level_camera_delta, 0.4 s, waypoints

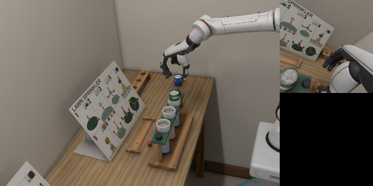R 93 813 1296, 0 100 0, -81 0 59, 60, tips 21 26 177, 34 107 178, 9 107 178, -14 57 93, -30 55 84. Base. Camera 1046, -5 57 82, 100 9 0

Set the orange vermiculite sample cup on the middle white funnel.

R513635566501475500499i500500500m500500500l500500500 B500500500
